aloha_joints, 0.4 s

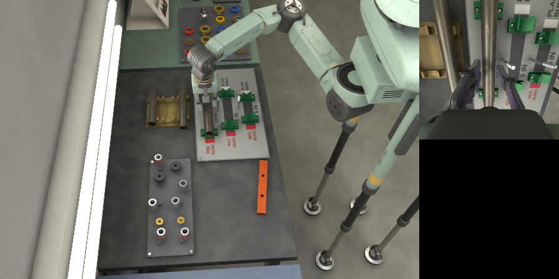R joints 69 107 -87 107 -77 96 -52, 670 -150 67, -6 -15 -99, -100 0 6, 34. Torso joints 619. Base. Camera 717 838 1165, -3 -60 -80, -100 6 -1
[1.208, 1.868, -1.519, 1.869, -1.347, 1.674, -0.912, 0.29, 0.619, 0.000, 0.000, 0.000]

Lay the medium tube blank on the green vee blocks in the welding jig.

[1.187, 1.914, -1.458, 1.783, -1.330, 1.696, -0.955, 0.37, 0.619, 0.000, 0.000, 0.000]
